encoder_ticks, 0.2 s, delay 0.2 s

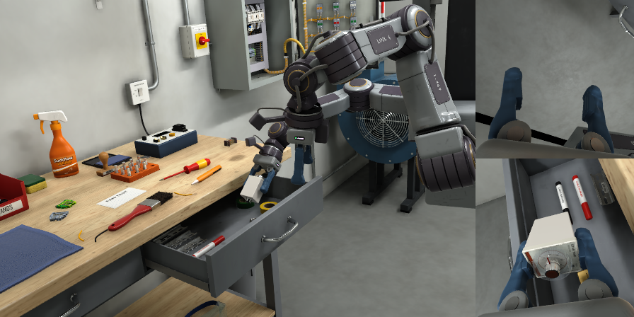R joints 97 20 73 69 28 -25 84, 530 8 156, 22 73 -65, 95 -30 -1, 46. L joints 163 -18 -65 112 -73 -58 -169, 289 331 350, 11 -8 -99, 10 -99 9, 72. Torso joints 406. Base. Camera 42 1119 666, 41 -85 -33, -91 -40 -9
3147,2272,2874,2833,2363,1760,3004,46,3903,1841,1306,3319,1220,1388,121,72,406,0,0,2048

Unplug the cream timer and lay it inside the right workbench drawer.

2995,2176,2837,2662,2246,1745,2930,37,3904,1842,1307,3319,1220,1388,121,72,406,0,0,2048
